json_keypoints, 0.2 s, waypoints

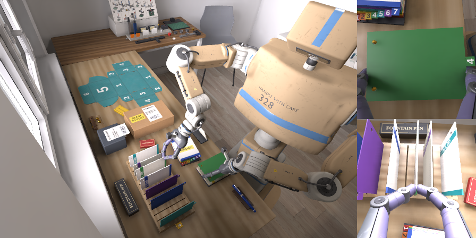R 490 -265 112, 56 -15 -82, -25 -97 0, 0, tips 0 -7 145, 0 6 145. L 320 -78 35, -10 -44 -89, -97 26 -1, 126, tips 0 79 142, 0 -81 142. Base. Camera 861 111 914, -52 -45 -72, -70 71 7
{"right": {"points": [422.4, -247.6, 209.7, 492.1, -255.6, 111.8, 487.0, -275.0, 111.8], "thumb": [0.0, -6.7, 144.8], "index": [0.0, 5.6, 145.4]}, "left": {"points": [332.4, -25.0, 141.8, 249.3, -59.1, 33.7, 390.6, -96.4, 35.7], "thumb": [0.0, 79.4, 142.2], "index": [0.0, -80.7, 141.5]}, "base": [0.0, 0.0, 0.000]}

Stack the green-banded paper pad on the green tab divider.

{"right": {"points": [424.2, -248.2, 209.2, 492.5, -255.3, 110.3, 487.5, -274.6, 110.2], "thumb": [0.0, 19.0, 128.8], "index": [0.0, -31.4, 118.5]}, "left": {"points": [332.4, -24.8, 139.6, 249.3, -58.9, 31.5, 390.6, -96.2, 33.5], "thumb": [0.0, 64.9, 147.2], "index": [0.0, -55.2, 148.6]}, "base": [-0.1, 0.2, 0.000]}
